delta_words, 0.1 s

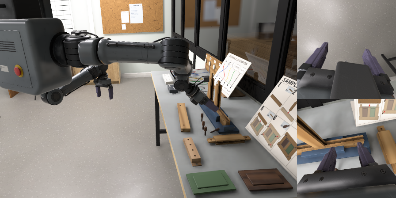R 304 469 1052, 77 64 5, 7 -1 -100, 56. L -312 544 1445, 0 100 0, 87 0 -50, 94. Base. Camera 578, -1 37 93, 100 4 0

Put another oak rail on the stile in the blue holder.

R right 9 down 8 near 59 tipnear 1 tipleft 9 L right 0 tipaway 0 B500500500
